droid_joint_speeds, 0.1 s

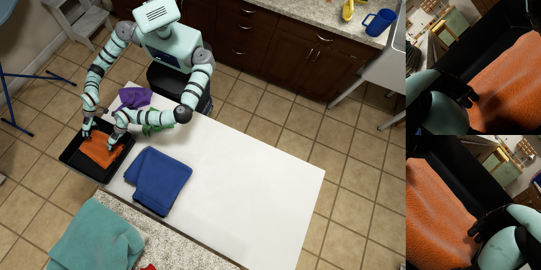R joints 56 36 -24 98 57 -100 70, 642 -173 855, 12 3 -99, 99 2 12, 46, tips 13 10 104, 18 69 105, 3 69 105. L joints 98 33 -81 83 67 -74 103, 643 -27 858, 11 -12 -99, -99 7 -12, 47, tips 13 -9 105, 18 -69 105, 4 -69 105. Torso joints 159. Base. Camera 807 563 2014, -34 -16 -93, -45 89 1

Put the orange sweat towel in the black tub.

[0.16, 0.01, 0.09, 0.00, 0.34, -0.35, 0.12, 0.43, 0.000, 0.000, 0.000, 0.000, 0.000, 0.000, 0.000, 0.000, 0.000, 0.11, 0.04, 0.06, -0.01, 0.23, -0.10, -0.09, 0.42, 0.000, 0.000, 0.000, 0.000, 0.000, 0.000, 0.000, 0.000, 0.000, 0.000, 0.000, 0.000, 0.00]
